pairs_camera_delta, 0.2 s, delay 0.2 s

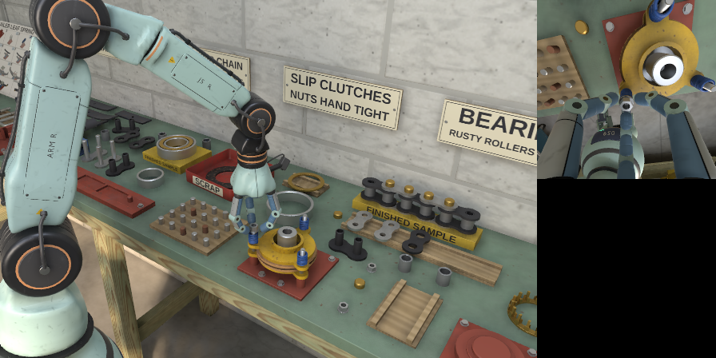R -32 97 1032, 0 87 49, 23 48 -85, 27, tips 0 -22 147, 19 11 146, -19 10 146. Base. Camera 707, 0 -87 -49

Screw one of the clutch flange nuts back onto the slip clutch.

position x=-1 y=+1 z=+0 rotation rx=-0.2 ry=-47.7 rz=-26.8 grip=+1 thumb thumb_x=+0 thumb_y=+0 thumb_z=+0 index index_x=+1 index_y=+0 index_z=+0 middle middle_x=+0 middle_y=+0 middle_z=+0 | base forward=+0 left=+0 turn_left=+0.0
